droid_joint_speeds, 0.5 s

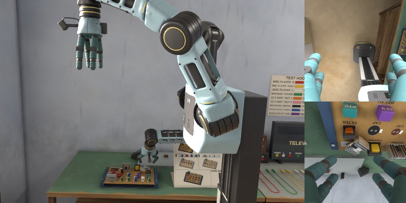R joints -37 23 9 128 -13 -91 3, 259 -452 120, 6 -60 -80, 100 7 3, 61, tips 18 -39 131, 19 38 131, -19 39 131, -19 -40 131. L joints 156 14 -139 56 -28 110 -65, 460 181 680, 0 0 -100, 0 -100 0, 112, tips 19 66 131, 19 -66 131, -19 -66 131, -19 66 131. Torso joints 807. Base. Camera 308 956 702, -5 -98 -17, -100 4 3

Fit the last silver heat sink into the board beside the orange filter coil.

[-0.38, 0.17, 0.04, -0.11, -0.21, 0.79, 0.04, 0.45, 0.000, 0.000, 0.000, 0.000, 0.000, 0.000, 0.000, 0.000, 0.000, 0.000, 0.000, 0.000, 0.00, 0.00, 0.00, 0.00, 0.00, 0.00, 0.00, 0.00, 0.000, 0.000, 0.000, 0.000, 0.000, 0.000, 0.000, 0.000, 0.000, 0.000, 0.000, 0.000, 0.000, 0.000, 0.000, 0.000]
